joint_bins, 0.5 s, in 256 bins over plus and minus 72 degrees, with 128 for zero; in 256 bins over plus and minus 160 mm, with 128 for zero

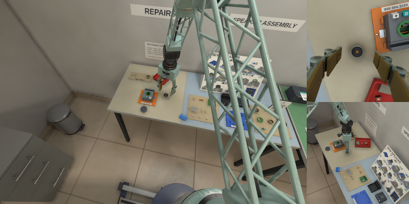R joints -22 56 102 2 22 38, 755 292 74, -1 1 -100, 32 95 1, 88. Torso joints 282. Base. Camera 52 226 901, 57 13 -81, 23 -97 0

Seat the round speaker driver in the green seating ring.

128 130 127 128 127 128 127 128 128 128 128
